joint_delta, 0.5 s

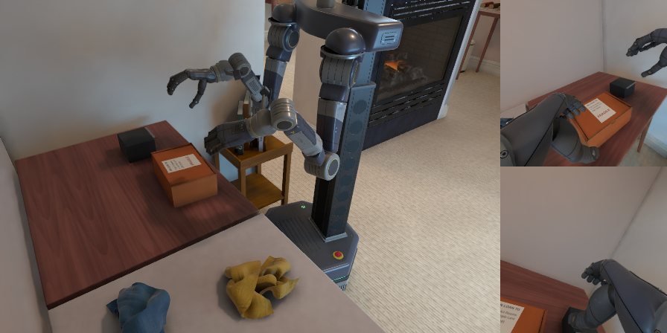R joints -24 22 -8 118 -29 -66 30, 534 -29 260, 65 14 -74, 75 -6 65, 70, tips 15 4 125, 21 89 126, 4 89 126, -12 90 122, -27 91 109. L joints 44 22 -18 117 54 -95 3, 455 205 191, 12 -54 -84, -97 11 -21, 71, tips 15 -4 124, 21 -90 125, 4 -90 125, -13 -90 122, -26 -88 109. Torso joints 544. Base. Camera 688 1120 748, -27 -78 -56, -94 33 0

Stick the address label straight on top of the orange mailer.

done
